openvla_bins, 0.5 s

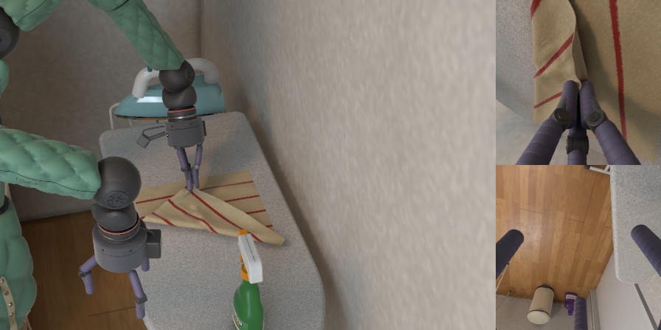R -202 210 1353, -3 76 65, 48 -56 67, 102. L -125 43 1824, 12 98 17, -49 -9 87, 4. Camera 2155, 3 -76 -65

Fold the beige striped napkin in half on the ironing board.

128 128 128 128 128 128 255 69 128 146 100 132 122 0
